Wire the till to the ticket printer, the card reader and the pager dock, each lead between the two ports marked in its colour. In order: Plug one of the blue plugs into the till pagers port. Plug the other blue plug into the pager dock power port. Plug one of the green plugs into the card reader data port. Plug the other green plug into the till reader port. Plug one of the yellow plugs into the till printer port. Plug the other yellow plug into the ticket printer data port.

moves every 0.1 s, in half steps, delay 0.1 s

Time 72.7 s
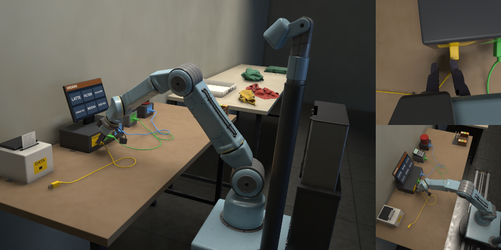C517 R412624585449585516526497596021e499544539

R491486392509450493500
R484492391512448495500
R480500387512446497500
R476504388512446497500
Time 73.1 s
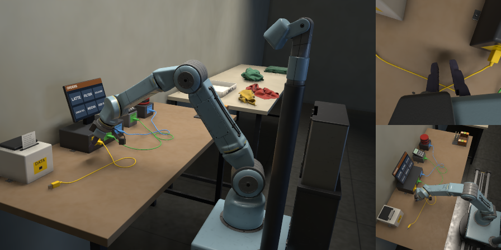C517 R409621558449586502483487598021e503540532

R474508390512446499500
R472510388512446501500
R473510392512448503500
R473514396512452503500
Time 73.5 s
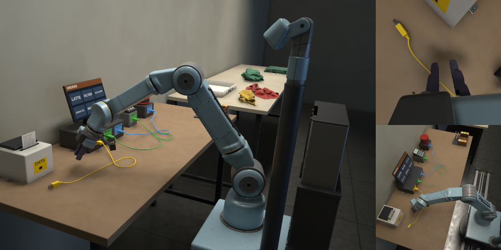C517 R403623534451587491446478581021e500542529

R476518402510456503500
R482520421508466503500
R488520441504476502500
R492514459502484502500
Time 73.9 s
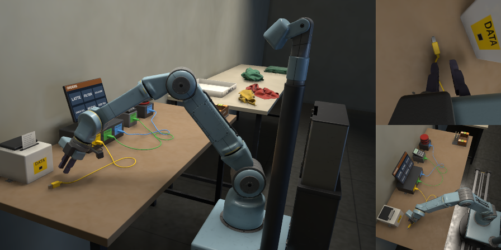C517 R398627516453587483426472562021e495546526

R496510478502492502500
R499504490e497502490
R500502498500498500500e499500494
hold
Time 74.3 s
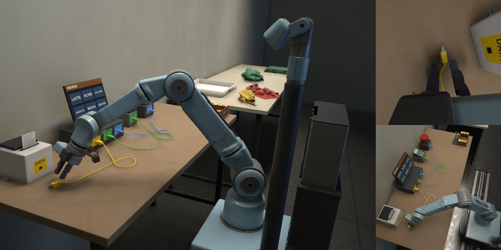C517 R398628513453587483424471558021e494547525

R500500502
hold
hold
R496512496500502500500
R493526493500504500500
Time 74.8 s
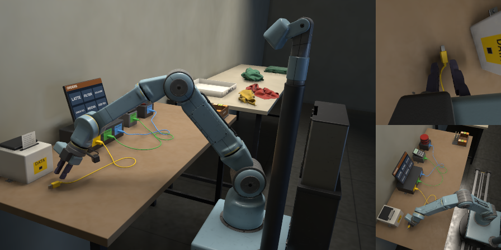C517 R398629513453587482424471559021e493547524

R493528493500504500500
R498522498
R500518500
R500516500
